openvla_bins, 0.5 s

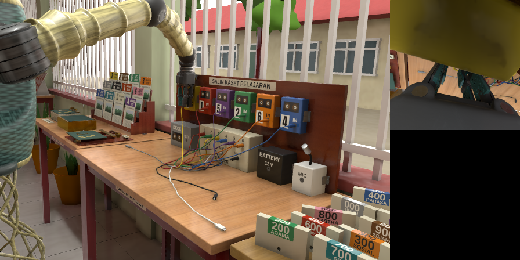R -50 -134 1742, -6 98 18, 59 18 -79, 26. Base. Camera 425, 3 -98 -18

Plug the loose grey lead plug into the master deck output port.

72 117 99 131 60 115 58 128 128 128
